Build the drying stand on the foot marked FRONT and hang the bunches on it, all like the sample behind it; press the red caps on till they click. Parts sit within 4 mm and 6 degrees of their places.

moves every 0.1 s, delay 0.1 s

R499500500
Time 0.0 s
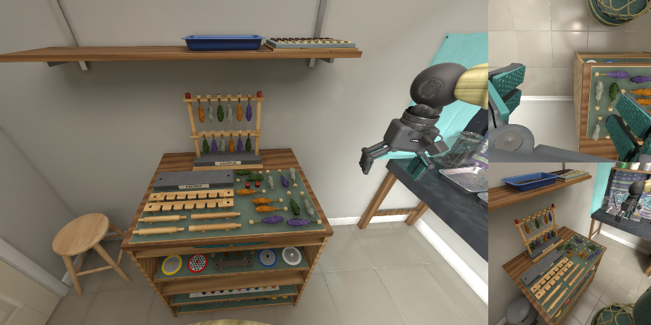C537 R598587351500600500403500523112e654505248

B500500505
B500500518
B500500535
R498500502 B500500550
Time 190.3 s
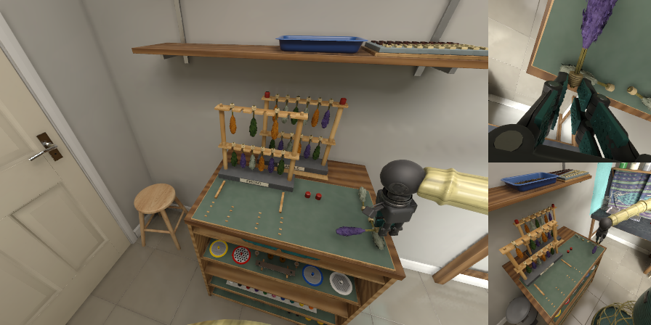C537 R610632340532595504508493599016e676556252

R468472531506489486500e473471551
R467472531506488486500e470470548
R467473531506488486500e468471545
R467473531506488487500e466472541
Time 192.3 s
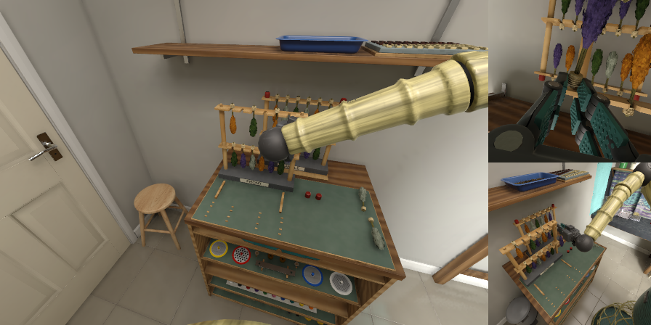C537 R547575402551517585415490553016e613507309

R482478517507488490500
R486482514506490491500
R491488509504493494500
R495493505502496497500
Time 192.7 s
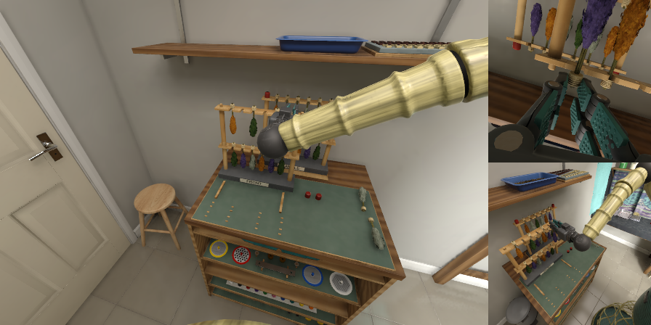C537 R540566409538502593407499538016e608501308

R498496502
hold
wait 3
R500500500
hold
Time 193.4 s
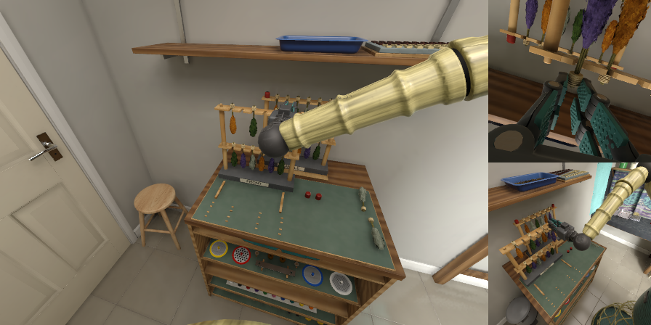C537 R539565410536500593407500536016e608501307

hold
R501500505
R502499510
R504500516
R505500519
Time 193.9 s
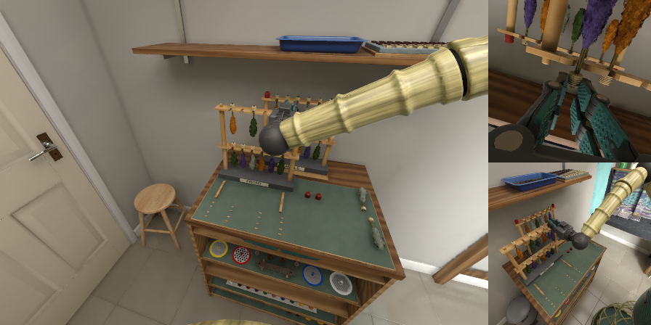C537 R540564413536500593407500536016e607501308

R504500516
R503501512
R502502506
R501503502500500500512
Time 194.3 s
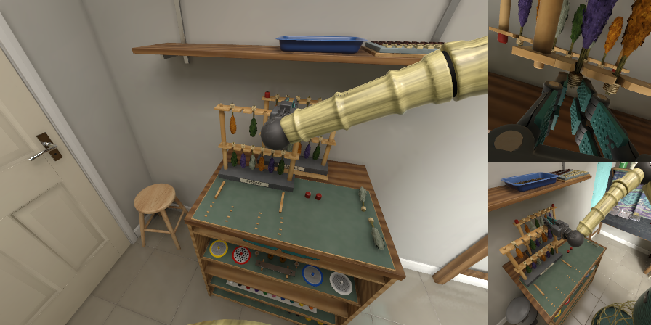C537 R542565420536500593407500536016e607503310

hold
R499500500
hold
R499500499
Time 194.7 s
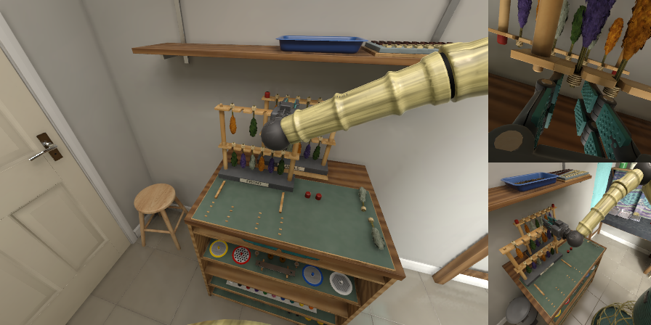C537 R542565420536500593407500536028e607503310

R497499491
R494498482500500500504e501497496
R491497473498501500500e501494493
R492499469495501501500
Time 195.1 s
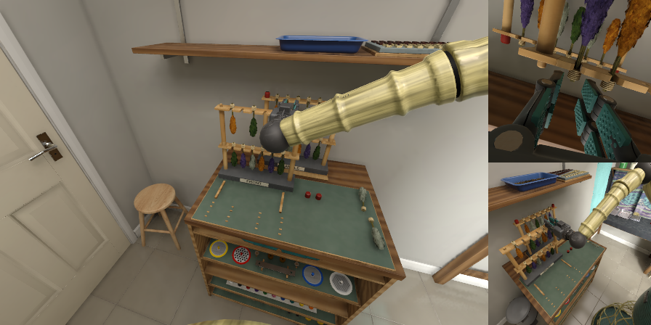C537 R540565415536501593407500536032e607502309

R502506473490502502500
R515516478484503503500
R525524480481503505500
R530528480481502506500
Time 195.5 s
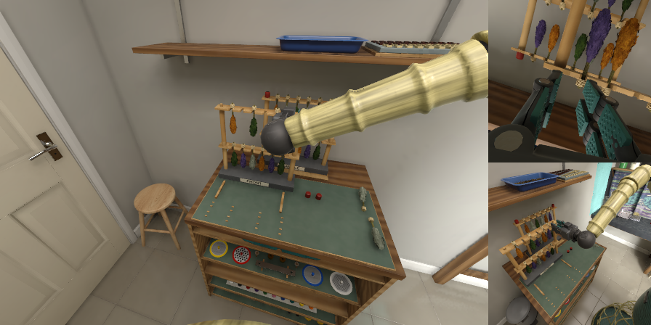C537 R543569403538519590408503538032e612499303

R533531480482501506500e539512480
R535533481481500505500e540515478
R537535481481500506500e539516476
R538535481482500506500e538517475
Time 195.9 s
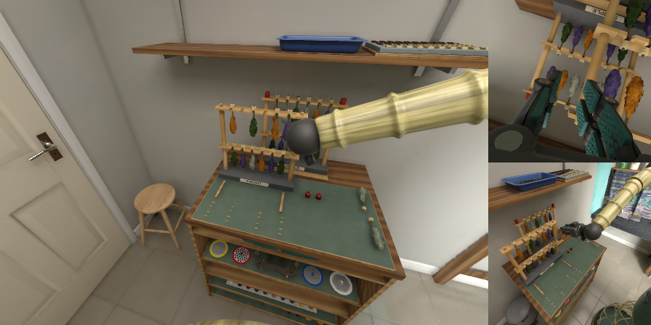C537 R557583395537546581408506538032e627504294

R538535481482500506500e537518475
R538535481482500506500e535520475
R539535481482500506500
R539535481483500506500
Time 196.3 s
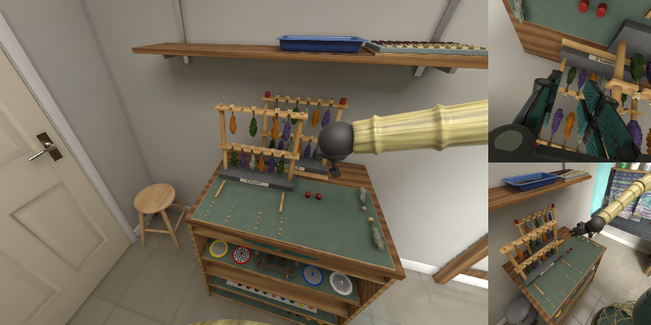C537 R574599386531569566407507536032e643512283

R538535481483500507500
R538535481483499507500e528525477
R538535481483499507500e526527478
R539535482483499507500e523525479
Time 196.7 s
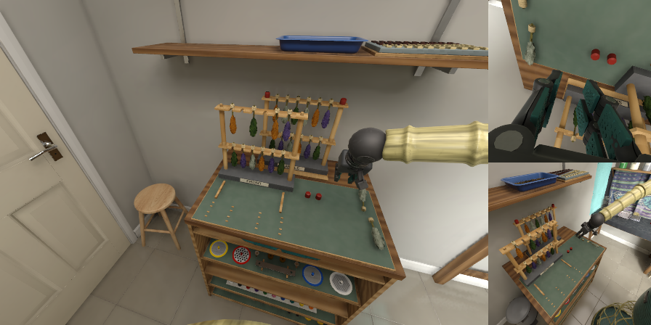C537 R591615377522586546406506533032e656522272

R538535481483499507500e520525482
R538533481483499506500e518524484
R538534480482499506500e515524487
R537533481483499507500e513523489
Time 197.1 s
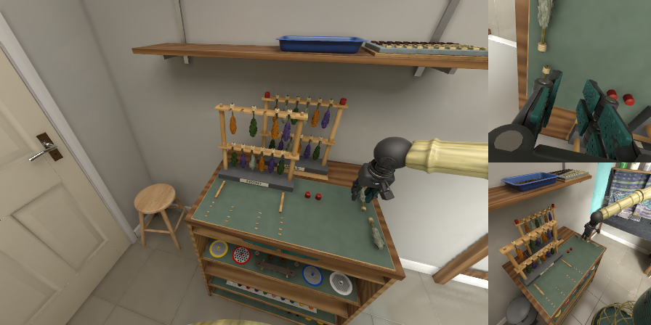C537 R608630369511597523405504530032e665533264

R533529483485499507500e510520492
R526523486488499505500e507515495
R517516490491499503500
R510509494495499502500
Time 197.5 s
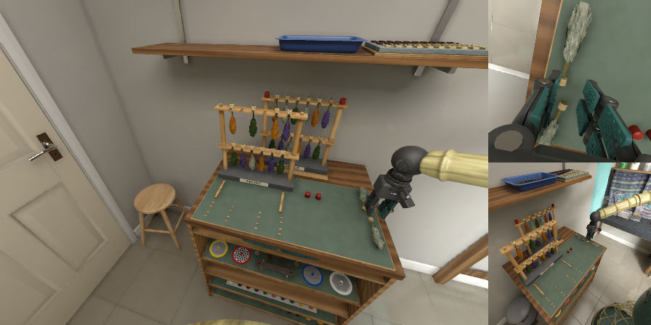C537 R620642361501600503404500528032e670542259

R504503497498500501500
hold
hold
hold
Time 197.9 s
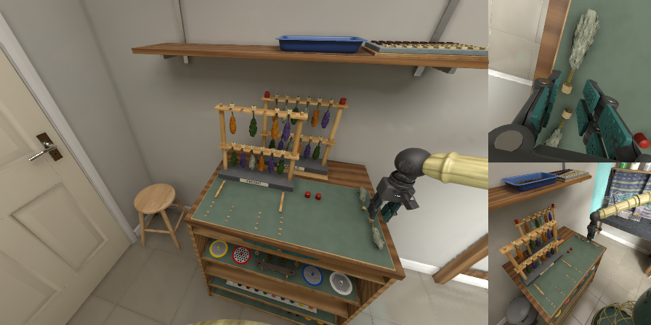C537 R622644360500600500404500528032e671543259

hold
R500510501500499499500
R501521502
R500526502
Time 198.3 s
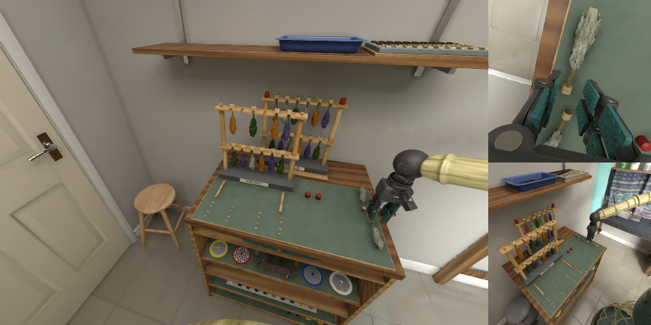C537 R623647361500600500404501527032e670544260

R500523501e500509508
R500518499e501509505
R499512499e500507504
R499507500
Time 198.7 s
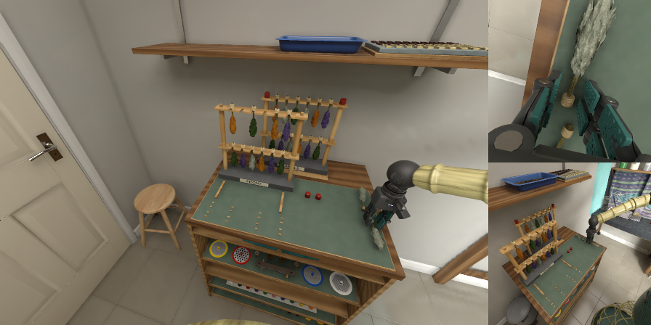C537 R623656361501600500404501527032e670547263

R499503500
hold
hold
R500500500500500500482
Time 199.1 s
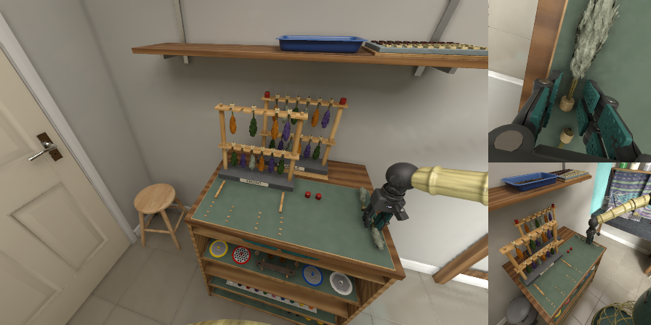C537 R623657361501600500404501527032e670548264

hold
hold
R499499500
hold
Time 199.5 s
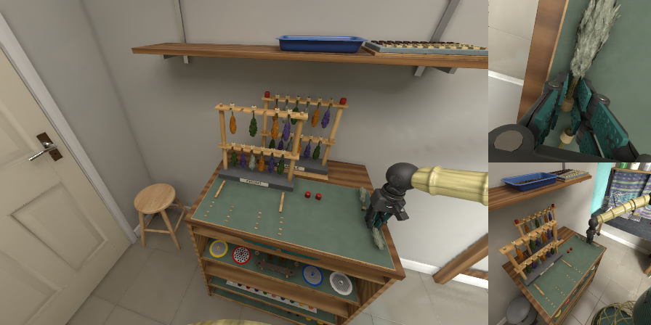C537 R623657361500600500404501527016e670548264

R499498499
R498496496
R497497491
R496498487
R496500487
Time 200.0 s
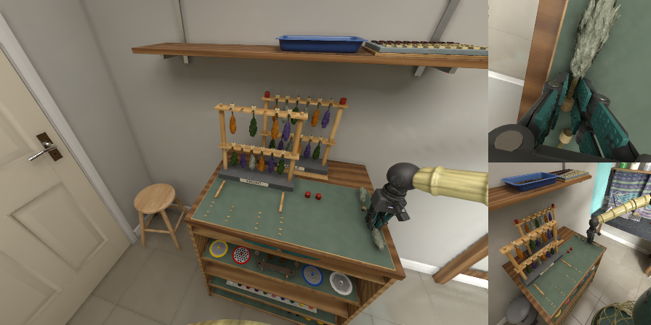C537 R622657358501600500404501527016e671547261

R497501489
R497502493
R498502497499500500512
R499501499
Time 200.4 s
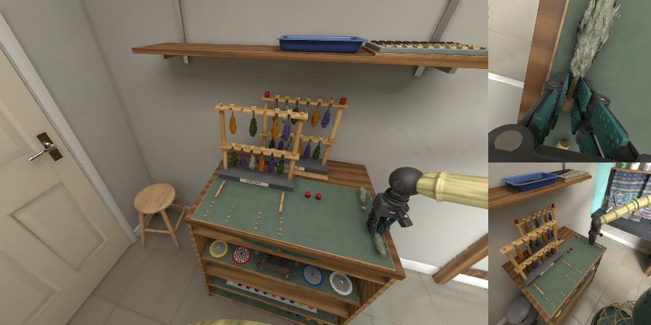C537 R621657354501600500404500527016e672548259

hold
hold
R500499501
R502499508
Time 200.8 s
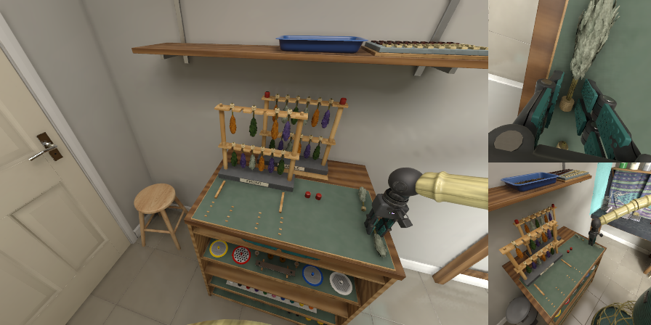C537 R621657354501600499404501527028e672548259

R503500515e497501510
R504500518e496502513
R504500518
R502499512
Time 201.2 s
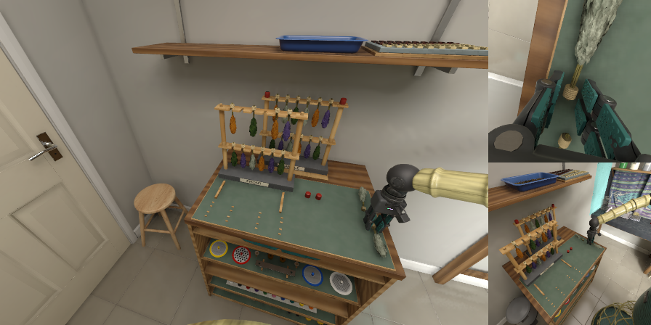C537 R623658360500600499404501527028e670547265

R501499505
hold
R500500500
R499500500501500500486
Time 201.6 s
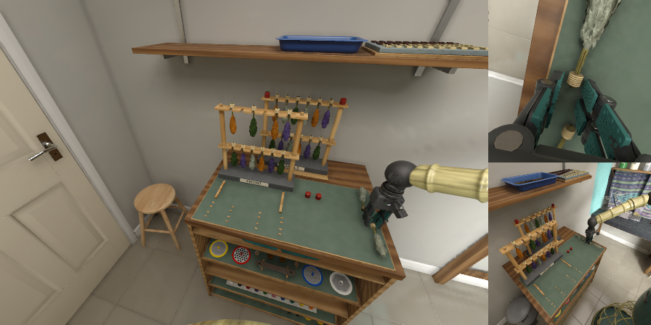C537 R623657363500600499404501527028e669547266

hold
hold
hold
R500498501
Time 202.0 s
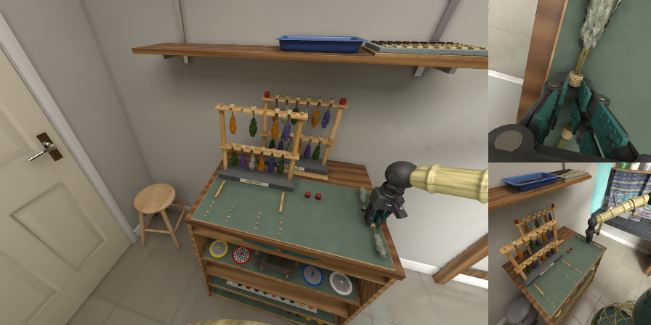C537 R623657363500600500404500527016e670547265

R500491500
R498481500
R494472502503498498500e501492491
R488466505508496496500
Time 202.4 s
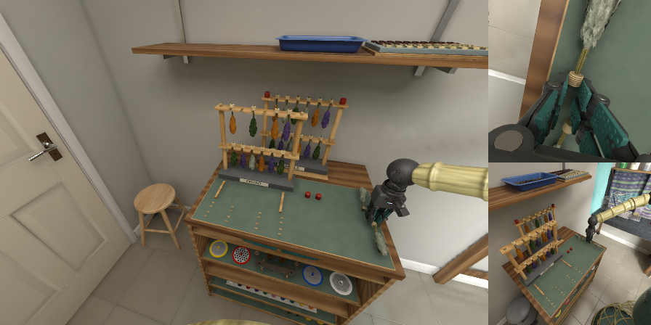C537 R623652363501600501404501527016e670545263

R477464508512496494500
R467464512514496494500
R460466514514496495500e491481506
R459469515514497495500e489482510
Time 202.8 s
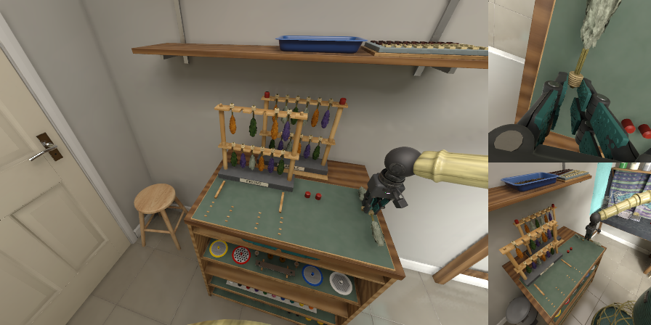C537 R614639367508598516403504522016e668539262

R459471514513498496500e487481514
R458472515513499496500e485481517
R456472516514499497500e482480519
R456473516514499497500e480480521
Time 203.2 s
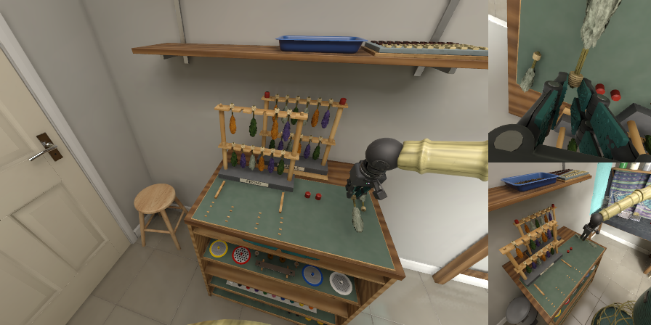C537 R594624374515591539402507520016e660528270

R457473516513499497500e478481523
R456474516513499497500e476482526
R456475517513499497500e474483527
R455474517514499497500e472483528
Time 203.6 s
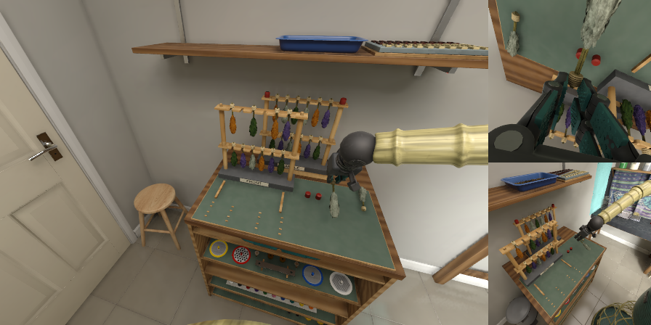C537 R578614381518582554402508520016e653521278

R456475517514500497500e470484528
R457475517514500497500e468485528
R457476518513500497500e466486528
R456475519513500498500e464487528
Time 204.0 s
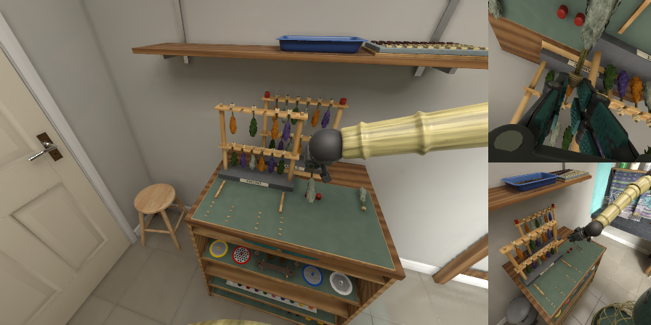C537 R559603389522569569403509522016e640514291

R455475519514500498500e462488528
R457476519514500497500e461489527
R457476520514500498500e459490526
R457476520514500498500e459492525
